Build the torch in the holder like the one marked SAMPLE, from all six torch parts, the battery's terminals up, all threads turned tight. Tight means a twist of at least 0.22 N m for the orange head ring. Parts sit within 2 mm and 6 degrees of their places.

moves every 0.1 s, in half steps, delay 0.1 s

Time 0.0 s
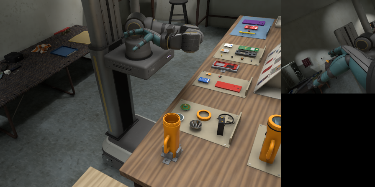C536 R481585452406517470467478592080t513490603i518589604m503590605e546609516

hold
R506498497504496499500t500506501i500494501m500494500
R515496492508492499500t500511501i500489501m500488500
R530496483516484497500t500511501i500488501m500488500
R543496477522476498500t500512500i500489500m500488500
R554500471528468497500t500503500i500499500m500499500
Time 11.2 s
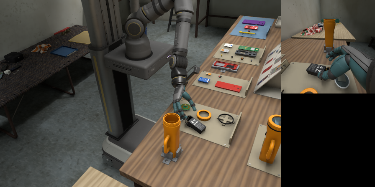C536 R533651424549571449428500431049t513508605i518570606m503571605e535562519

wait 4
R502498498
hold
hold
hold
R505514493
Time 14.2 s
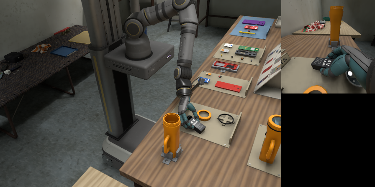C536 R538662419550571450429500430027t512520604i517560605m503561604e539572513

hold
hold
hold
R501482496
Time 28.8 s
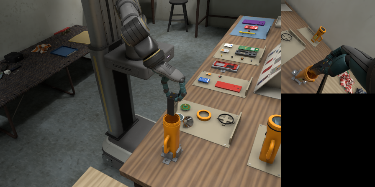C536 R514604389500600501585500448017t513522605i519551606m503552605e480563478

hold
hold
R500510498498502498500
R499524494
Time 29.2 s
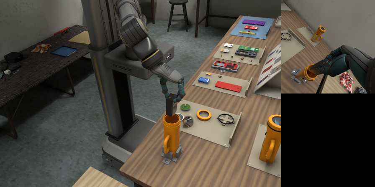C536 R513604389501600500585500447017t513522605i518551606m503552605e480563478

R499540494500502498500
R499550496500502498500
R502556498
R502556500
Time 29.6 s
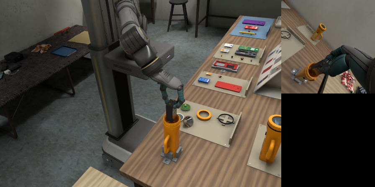C536 R513611388502600500584499446017t513522605i518551606m503552605e479564478

R502556500
R500552500
R500544500
R500532500
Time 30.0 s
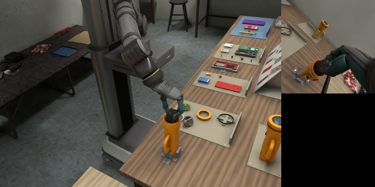C536 R513620388502600500584498446017t513522605i518551606m503552605e478565477

R502520500
R502514500
hold
R500504502
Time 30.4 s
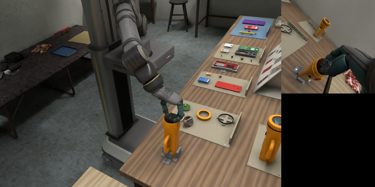C536 R513623388502600500584498446017t513522605i518551606m503552605e478565477

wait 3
Rt502516496i499488496m501497499
R500500500t501505499i499496499m500499500
R500496500t500499500i500501500m500501500
R500494500t500499500i500501500
R502484500t500499500i500502500m500502500
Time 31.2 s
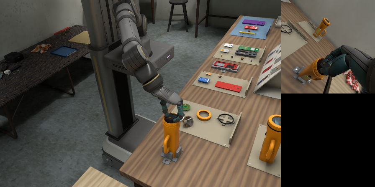C536 R513622388502600500584498446020t513520605i518553606m503553605e478565477

R500474502t500498500i500502500m500503500
R495474505t500495499i500507499m500506499
R487480510t500491500i500513499m500511500
R480490513t500487500i500516499m500515500
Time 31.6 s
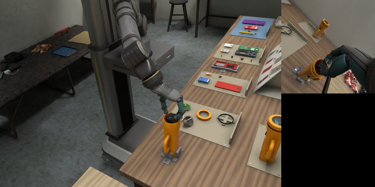C536 R512619389502600500584498446031t513516604i518559606m503559605e478564478

R476494516500500502500t500484500i499517500m500517500
R474496516t500484500i499516500m500516500
R476498516t500491500
R476500516
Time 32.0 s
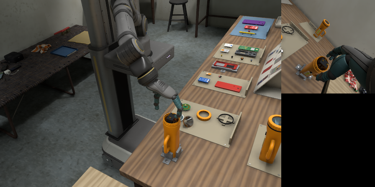C536 R508618391501600500584499446068t513498605i518579606m503579605e475561480

R474500516
R476502516500500502500
R476504516
R484510513
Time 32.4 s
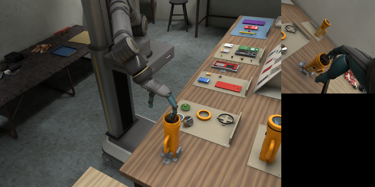C536 R504619394500600500584500446070t513498605i517581605m503580605e473558482

R491516508
R496526503
R500538500
R500548500
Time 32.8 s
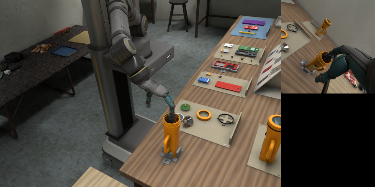C536 R503620395501600498584498446070t513498605i518581605m503582604e472558483

R500560500
R500564500i500498500
R500564500m500496502
R500564502i501496501
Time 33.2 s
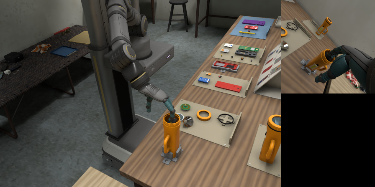C536 R503626395502600497584496446072t513498605i517583605m503583604e471559482

R500562502m501495503
R498560502i501496501
R498556502
R500546502m500497502
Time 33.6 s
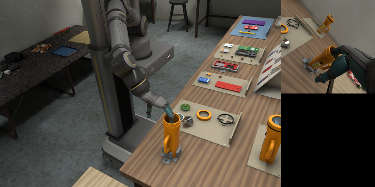C536 R503632395503600497584496446070t513498605i518580605m504581605e470561481

Rm500497502
R500538502
hold
hold
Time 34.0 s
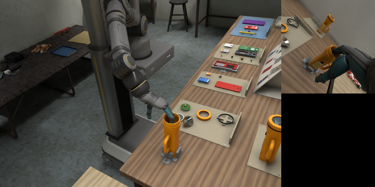C536 R503632395504600496584495446070t513498605i518581605m504581605e470561481

R498516502i499498500
R498494502
R498462502m499496503
R500430502
R502416500i500501500m499498500
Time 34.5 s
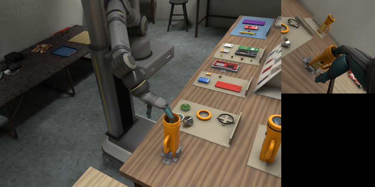C536 R503630395502600499584498446068t513498605i517579605m503579607e471560482

R502424502m500502498
R502454500
R500476500
Ri500501500
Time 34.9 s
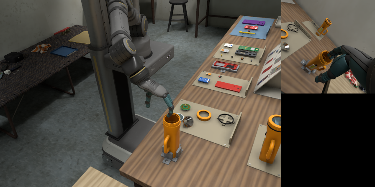C536 R503619395500600500584500446069t513498605i517580605m503580606e473557483

hold
hold
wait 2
Rt500498500i499502500m500488498
Rt500495499i497506499m501467485
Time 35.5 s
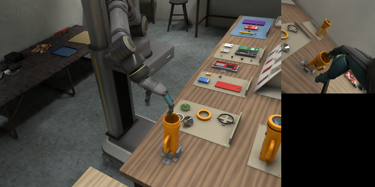C536 R503618395500600500584500446070t513498605i517581605m503580605e473557483

Rt500493499i496507499m501461469
Rt500493499i496506499m502472463
Ri498503499m501487475
hold
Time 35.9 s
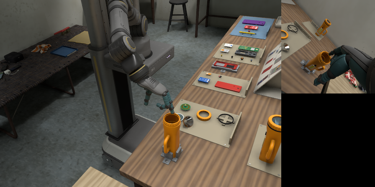C536 R503618395500600500584500446060t513491604i513589604m505539572e473557483

Rm500498494
hold
hold
hold
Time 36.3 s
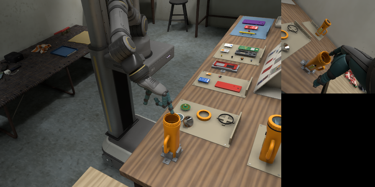C536 R503618395500600500584500446060t513490603i513588604m505536563e473557483

R511498516500498500500t500508501i500497501
R522498533500494500500t500514501i500491501
R538500561500492500500t500516501i500488501
R550508583500488500500t500513500i500490500
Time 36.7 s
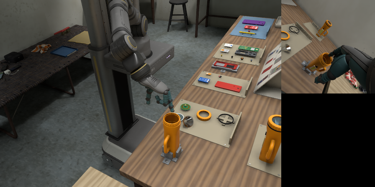C536 R505618399500600500585500448043t513502604i513579607m505536563e473554486

R559524600500486500500t500513500
R562540605500484500500t500514500i500494499e498458551
R561558603500482500500t500513500i500490499
R558570598502482500500t500509500i500489500
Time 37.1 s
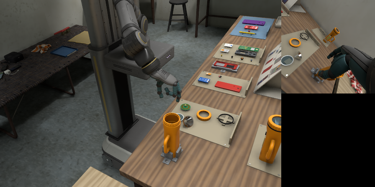C536 R515623415500600499589499455023t513517605i513569605m505536563e473547494

R556582592502482500500t500502500i500488500
R555588588502484500500t500502500i500495500
R553592587500484500500i500495500
R550594585500484500500t500503499i500496499
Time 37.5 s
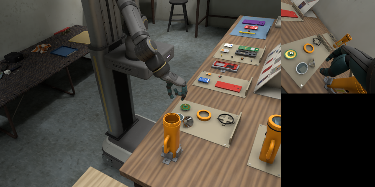C536 R523636429500600500593500463014t513521605i513560605m505536563e472546496

R548590581500486500500t501511497i501488497m500500498
R545584576500486500500t500502500i500497500m500501500
R538568561500488500500t501509498i501491498m500500498
R528552546t499495501i499505501m500500501
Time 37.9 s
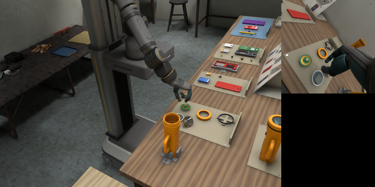C536 R530650441500600499596500471005t513527603i514552604m505537562e471549492

R517530528i499504501
R508514513500498500500
hold
hold
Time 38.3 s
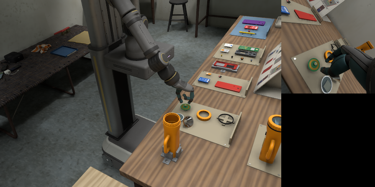C536 R532654445500600499596500473011t513523604i513556605m505536562e470551490

hold
R503512508
R507524515
R507536521
R507538521
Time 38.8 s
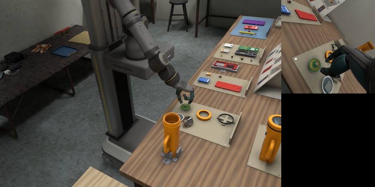C536 R533656446500600499596500473011t512522604i513556605m505536562e469553488

R505534515
R504526510502500502500
R501516504
hold
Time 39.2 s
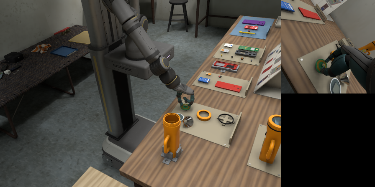C536 R534661449500600500596500473011t512522604i513556605m505536562e468556486

R500502500500500500500
Rt500502500i500497500
Rt500504500i500495500
Ri500495500
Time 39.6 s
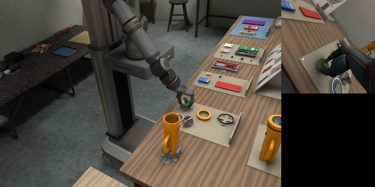C536 R534662449500600500596500473010t513523604i513555605m505536562e468556486

Rt500503501i500494500
Rt500503501i501494500
Rt500504500i501494500
Rt500506500i501494500
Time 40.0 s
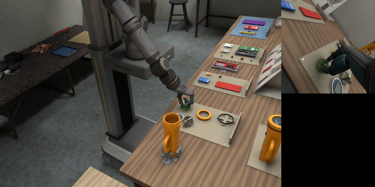C536 R534662449500600500596500473003t513527605i513549606m505536562e468556486

Rt500506500i500499500
Rt501504499i501494498
Rt501508497i502490496m500500498
Rt501511495i502487494m500500497
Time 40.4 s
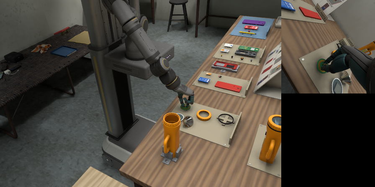C536 R534662449500600500596500473001t513528605i514547606m505536562e468556486

Rt501513495i501490495
Rm500500497
hold
hold
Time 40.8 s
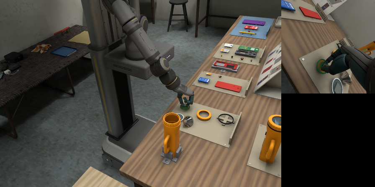C536 R533662449500600500596500473000t512529604i514546605m505537559e468556486

R502490500m500500497
R502478498
R498458490500506500500
R493442479500514500500t502511497i502489496m500500498
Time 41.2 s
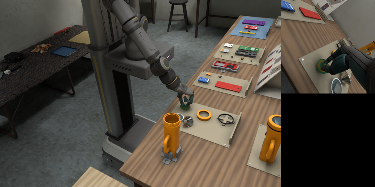C536 R534660449500600500596500473000t512529604i513546605m505537556e469554487

R485428460500526500500
R481420442500538500500
R477414431500546500500m500501498
R476410425500550500500
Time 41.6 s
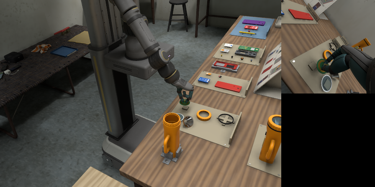C536 R531649442500600500591500459000t513529604i514547606m505537555e473546495

R475408423500550500500
R475408423500550500500
R475410421500550500500
R475414421498552500500
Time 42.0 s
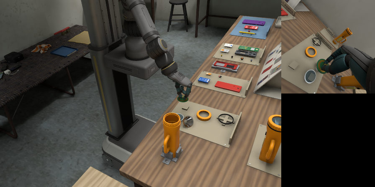C536 R527635430500600501577500436001t513529604i514547606m505538553e480541502

R473420419498552500500
R472428415498552500500
R469440412500552500500
R469452408500552500500
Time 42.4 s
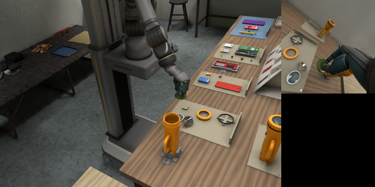C536 R523622418500600500556500417001t513529604i514547606m505538553e486540504

R468464404500552500500
R466474402498552500500
R466486400498550502500
R466496404498546502500
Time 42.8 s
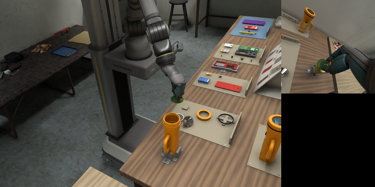C536 R518616403500600500531500405001t513529604i514547606m505538553e491544497

R472504417500538500500
R480506436500530500500
R488504461
hold
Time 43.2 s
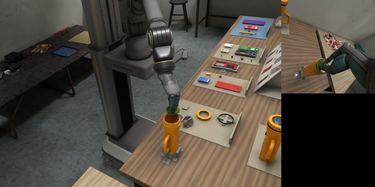C536 R513617390500600501511501401001t513529604i514547606m505538553e496551490

hold
R500500500498502500500
hold
hold
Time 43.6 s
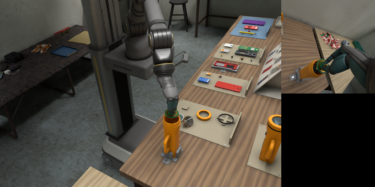C536 R513617388500600500508500400001t513529604i514547606m505538553e496551490

hold
R500512498
R502524498
R502530498
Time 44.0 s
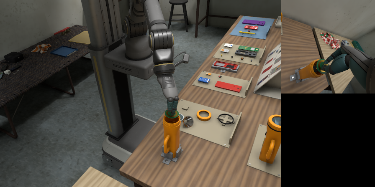C536 R513618388500600500508500400001t513529604i514547606m505538553e496552489

R502528498
R500524500
R500522500
R500522500
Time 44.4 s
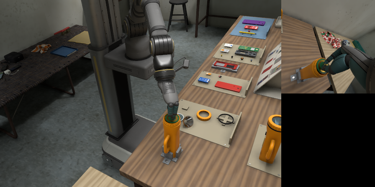C536 R513623388500600500508500400001t513529605i514547606m505538553e497553488

R500522500
R500522500
R500520500
R500514500
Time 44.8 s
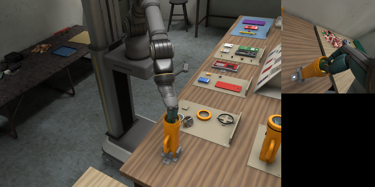C536 R513626388500600500508500400001t513529605i514547606m505538553e497554487

hold
hold
hold
Rt502509497i501492497
Rt501503499i501497499
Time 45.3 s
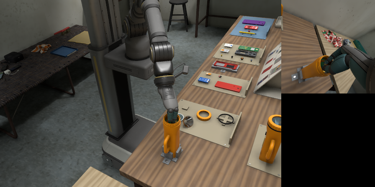C536 R513627388500600500508500400001t513529605i514547606m505538553e497554487

Rt500499500i500501500
Ri500501500
Rt500498500i500502500
Rt500498500i500502500
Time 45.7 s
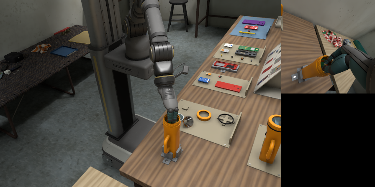C536 R513627388500600500508500400003t513527605i514548606m505538553e497554487

Rt500496500i499504500
Rt500495500i499505500
hold
Rt500495500i499506500
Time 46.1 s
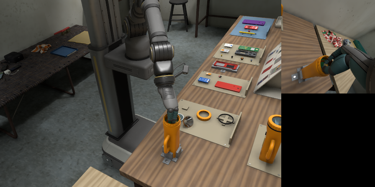C536 R513627388500600500508500400004t513526604i514548605m505538553e497554487

Rt500495500i499507500
R500490500t500494501i499507501
R500476500i499508502
R498462498t500498501i499505502m500499509
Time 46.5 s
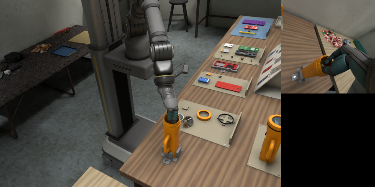C536 R513626388500600500508500400005t513526604i513550604m505538553e497553488

R494452499t500505499i500497499m500499508
R488450498t501512497i502490497m500500504
R486454498t500501500i500499500m500500503
R488470500i499504501m500500502
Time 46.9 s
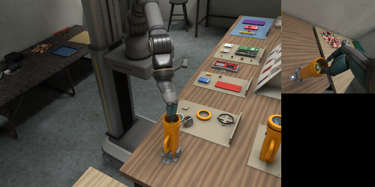C536 R511619388500600500508500400000t513530603i514548604m505537560e496552489

Rm500500502
R498494500m500500501
hold
hold
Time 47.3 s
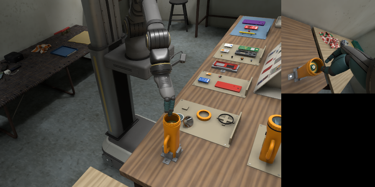C536 R510616388500600500508500400006t513526604i513553605m505537562e495551489

R511496508500506498500t500494500i500506500
R526494520497512494500t500488500i500512500
R547492539494522491500t500484500i500516500
R563494553492532487500t500482500i500518500
R577500560492538485500t500483500i500516500
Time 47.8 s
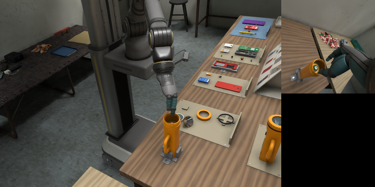C536 R515616391503600498501498400025t513513604i513566605m505536562e499548494

R581508564491542483500
R582518566491544481500
R579526564489546482500
R577538562489546482500
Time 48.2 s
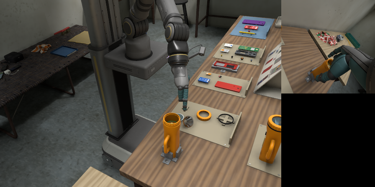C536 R527617401511599492478494403046t513499604i513579605m505536562e509546504

R577546560489546482500
R574556559489544482500
R572564559489544484500
R570570558489544484500
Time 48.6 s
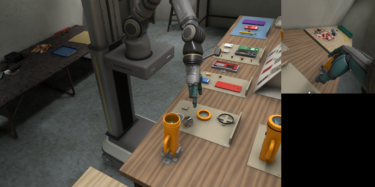C536 R539624411518597482454492411046t513499604i513579605m505536562e522550513

R568576556489546482500
R568578556489546482500
R568578554489546482500
R568580556491544481500
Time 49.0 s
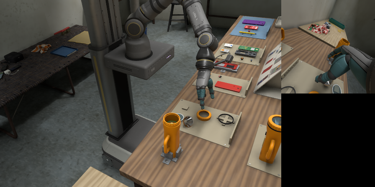C536 R550636419521594472433493426046t513499604i513579605m505536562e536561521

R566580554491544481500
R564578555491542481500
R561572551491540483500
R551560540492534487500
